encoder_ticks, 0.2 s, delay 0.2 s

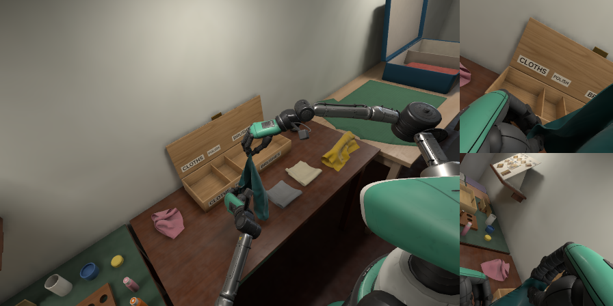R joints 116 50 -92 97 111 -38 -9, 579 -52 1151, 26 34 -90, 53 73 43, 0, tips 16 45 122, 21 57 125, 5 56 124, -12 53 122, -27 55 109. L joints 59 39 -64 109 11 -46 128, 603 -2 969, 40 -80 -45, -90 -44 0, 0, tips 15 -45 122, 20 -56 125, 4 -55 124, -12 -52 122, -28 -54 109. Torso joints 236. Base. Camera 97 329 1692, 65 -40 -65, -62 -77 -15
3367,2614,998,3153,3311,1615,1943,0,16,45,122,21,57,125,5,56,124,-12,53,122,-27,55,109,2714,2493,1322,3283,2172,1520,3506,0,15,-45,122,20,-56,125,4,-55,124,-12,-52,122,-28,-54,109,236,0,0,2048

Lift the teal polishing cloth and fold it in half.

3389,2613,959,3163,3242,1634,2032,0,17,57,116,20,48,121,5,53,122,-12,54,122,-27,55,109,2841,2564,1254,3263,2388,1565,3315,0,17,-58,116,20,-46,121,4,-52,123,-12,-53,122,-28,-55,109,236,0,0,2048
